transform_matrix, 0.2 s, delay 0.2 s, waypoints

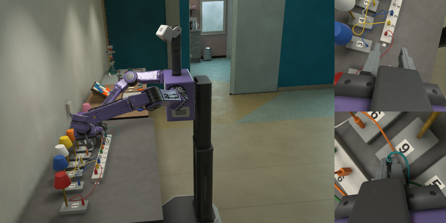R 640 -6 865, 28 51 -81, 88 -48 0, 10. L 524 468 1118, 7 -64 -77, -99 -16 5, 40. Base. Camera 172 1787 1757, -3 -93 -36, -100 5 -4
right matrix: 0.383 0.880 0.282 0.640 0.714 -0.475 0.514 -0.006 0.587 0.004 -0.810 0.865; gripper: 0.010
left matrix: 0.151 -0.986 0.065 0.524 -0.752 -0.157 -0.640 0.468 0.642 0.047 -0.766 1.118; gripper: 0.040
base: 0.000 0.000 0.000

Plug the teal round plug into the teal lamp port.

right matrix: 0.393 0.879 0.268 0.639 0.723 -0.476 0.500 -0.007 0.568 -0.003 -0.823 0.855; gripper: 0.000
left matrix: 0.156 -0.986 0.062 0.528 -0.752 -0.160 -0.640 0.469 0.641 0.053 -0.766 1.117
base: 0.000 0.000 0.001
